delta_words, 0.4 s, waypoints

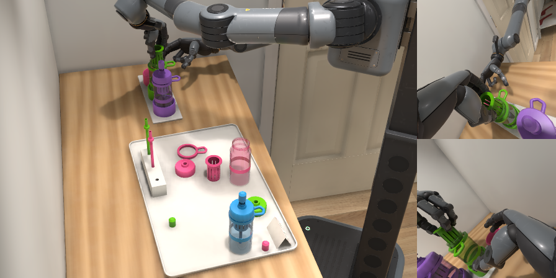R -117 1084 1712, -58 26 -77, -80 0 60, 76, tips 17 0 124, 28 92 125, 6 93 125, -13 40 67. L -163 1001 1643, 0 100 0, -43 0 -90, 33, tips 17 -20 124, 26 -69 125, 6 -70 125, -13 -41 61. Camera 1183, 0 64 77, 100 0 0

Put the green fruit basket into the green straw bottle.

R right 0 open 1t500500500i500500500m500500500r500500500 L right 1 down 24 near 1 tipaway 0 open 8t500504500i500496500m500497500r500500500
